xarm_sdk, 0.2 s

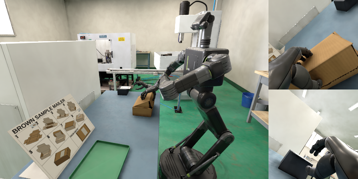R 442 -525 886, 89 -20 -41, 40 -9 91, 36, tips 15 22 124, 24 72 125, 6 72 125, -10 40 66, -21 39 59. L 357 -114 912, 7 -2 -100, -95 30 -7, 79, tips 15 -13 125, 21 -106 122, 4 -109 123, -13 -103 120, -28 -90 109. Base. Camera 565 980 1409, -7 -94 -34, -100 8 -2
right.set_servo_cartesian([441.6, -525.2, 886.2, 114.0, 0.1, 77.3])
right.set_gripper_position(314)
right.move_thumb(14.9, 21.6, 124.1)
right.move_index(23.6, 71.9, 125.0)
right.move_middle(6.1, 72.3, 125.0)
right.move_ring(-9.7, 40.1, 66.2)
right.move_little(-20.9, 39.5, 59.2)
left.set_servo_cartesian([356.9, -114.2, 912.3, -175.9, 0.1, -107.6])
left.set_gripper_position(703)
left.move_thumb(15.2, -12.8, 124.6)
left.move_index(21.2, -105.5, 122.4)
left.move_middle(4.2, -109.0, 122.7)
left.move_ring(-12.9, -103.2, 120.2)
left.move_little(-27.7, -89.9, 109.0)
base.move(0.0, 0.0, 0.0)

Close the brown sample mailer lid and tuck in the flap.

right.set_servo_cartesian([441.9, -525.4, 886.2, 114.1, 0.0, 77.3])
right.set_gripper_position(315)
right.move_thumb(15.0, 21.4, 124.2)
right.move_middle(6.1, 72.5, 125.0)
right.move_ring(-9.7, 40.2, 66.7)
right.move_little(-20.7, 39.5, 59.2)
left.set_servo_cartesian([345.2, -106.7, 903.6, -181.7, 0.3, -108.6])
left.set_gripper_position(559)
left.move_thumb(15.2, -11.9, 124.7)
left.move_index(21.2, -86.5, 125.4)
left.move_middle(4.2, -93.1, 125.3)
left.move_ring(-12.9, -98.2, 122.2)
left.move_little(-27.8, -90.7, 108.9)
base.move(-0.1, 0.0, 0.0)
